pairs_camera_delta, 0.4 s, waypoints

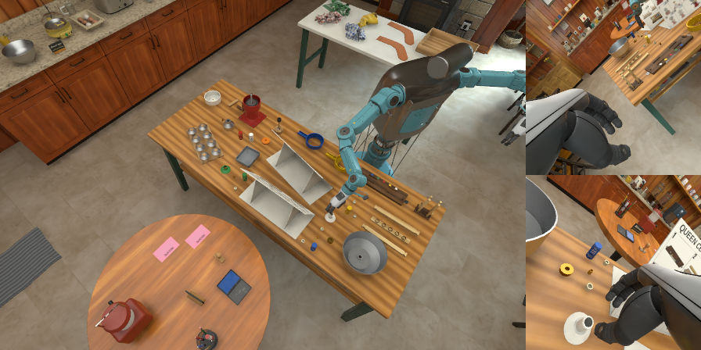R 388 184 1556, 1 53 85, -87 42 -26, 36, tips 15 21 124, 24 72 125, 6 72 125. L 1294 -186 1528, 0 53 85, 64 -65 41, 28, tips 15 -26 124, 24 -68 125, 6 -68 125. Base. Camera 1527, 0 -54 -84

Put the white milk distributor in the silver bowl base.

R: position x=+0 y=+40 z=+63 rotation rx=-0.1 ry=-0.4 rz=-0.1 grip=+1 thumb thumb_x=+0 thumb_y=+0 thumb_z=+0 index index_x=+0 index_y=+0 index_z=+0 middle middle_x=+0 middle_y=-1 middle_z=+0 | L: position x=+0 y=+0 z=+0 thumb thumb_x=-1 thumb_y=+0 thumb_z=+0 index index_x=+0 index_y=+0 index_z=+0 middle middle_x=+0 middle_y=+0 middle_z=+0
